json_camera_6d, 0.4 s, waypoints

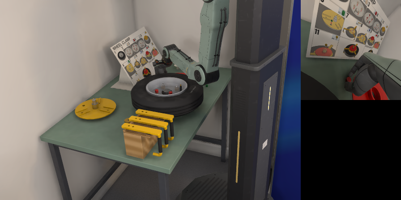R 65 -112 2072, 8 88 47, -37 -41 83, 9, tips 20 35 148, 21 75 151, 7 53 89, -13 48 80. Base. Camera 1647, -8 -88 -47
{"arm": {"position": [0.065, -0.112, 2.072], "rotation": [-0.925, 0.240, -0.296, -0.373, -0.413, 0.831], "gripper": 0.009, "thumb": [0.020, 0.035, 0.148], "index": [0.021, 0.075, 0.151], "middle": [0.007, 0.053, 0.089], "ring": [-0.013, 0.048, 0.080]}, "base": [0.000, 0.000, 0.000]}

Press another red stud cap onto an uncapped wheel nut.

{"arm": {"position": [0.065, -0.109, 2.072], "rotation": [-0.925, 0.240, -0.296, -0.373, -0.410, 0.832], "gripper": 0.003, "thumb": [0.020, 0.038, 0.149], "index": [0.022, 0.069, 0.150], "middle": [0.007, 0.053, 0.089], "ring": [-0.013, 0.048, 0.080]}, "base": [0.000, 0.000, 0.000]}
